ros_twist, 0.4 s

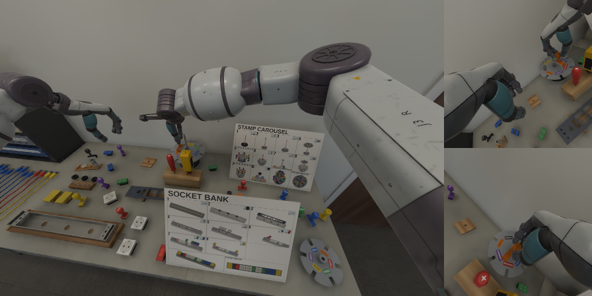R 769 216 1006, -2 -1 -100, 98 19 -2, 15, tips 21 41 153, 34 77 155, 9 75 155. L 698 471 1087, 0 0 -100, -95 32 0, 38, tips 21 -29 153, 34 -87 155, 9 -87 154. Base. Head 0 42. Camera 195 0 1458, 74 0 -67, 0 -100 0

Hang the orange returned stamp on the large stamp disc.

right_twist: {linear: {x: 0.060, y: 0.173, z: -0.032}, angular: {x: 0.02, y: 0.01, z: 0.72}}
right_gripper: {position: 0.000}
right_thumb: {thumb_x: 0.000, thumb_y: 0.000, thumb_z: 0.000}
right_index: {index_x: 0.000, index_y: 0.000, index_z: 0.000}
right_middle: {middle_x: 0.000, middle_y: 0.000, middle_z: 0.000}
left_twist: {linear: {x: 0.000, y: 0.000, z: 0.000}, angular: {x: 0.00, y: 0.00, z: 0.00}}
left_gripper: {position: 0.038}
left_thumb: {thumb_x: 0.000, thumb_y: 0.000, thumb_z: 0.000}
left_index: {index_x: 0.000, index_y: 0.000, index_z: 0.000}
left_middle: {middle_x: 0.000, middle_y: 0.000, middle_z: 0.000}
cmd_vel: {linear: {x: 0.000, y: 0.000}, angular: {z: 0.000}}
head: {pan: 0.00, tilt: 0.00}
